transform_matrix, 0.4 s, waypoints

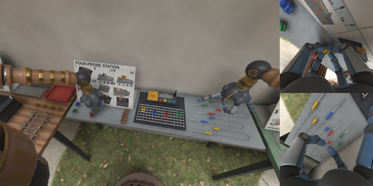R 611 -409 134, 0 0 -100, 100 -5 0, 16, tips 0 -18 163, 146 0 158, 0 18 163, -146 0 158. L 535 392 26, 0 0 -100, 100 4 0, 19, tips 0 19 179, 19 0 179, 0 -20 179, -19 0 179. Base. Camera 113 13 766, 63 11 -77, 17 -99 0
right matrix: 0.045 0.999 0.001 0.611 0.999 -0.045 0.003 -0.409 0.003 0.001 -1.000 0.134; gripper: 0.016; thumb: 0.000 -0.018 0.163; index: 0.146 0.000 0.158; middle: 0.000 0.018 0.163; ring: -0.146 0.000 0.158
left matrix: -0.039 0.999 0.000 0.535 0.999 0.039 0.003 0.392 0.003 0.000 -1.000 0.026; gripper: 0.019; thumb: 0.000 0.019 0.179; index: 0.019 0.000 0.179; middle: 0.000 -0.020 0.179; ring: -0.019 0.000 0.179
base: 0.000 0.000 0.000

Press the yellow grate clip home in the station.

right matrix: 0.045 0.999 0.001 0.610 0.999 -0.045 0.004 -0.409 0.004 0.001 -1.000 0.135
left matrix: -0.040 0.999 0.000 0.540 0.999 0.040 0.003 0.358 0.003 0.000 -1.000 0.067; gripper: 0.004; thumb: 0.000 0.010 0.175; index: 0.007 0.000 0.173; middle: 0.000 -0.008 0.173; ring: -0.008 0.000 0.173
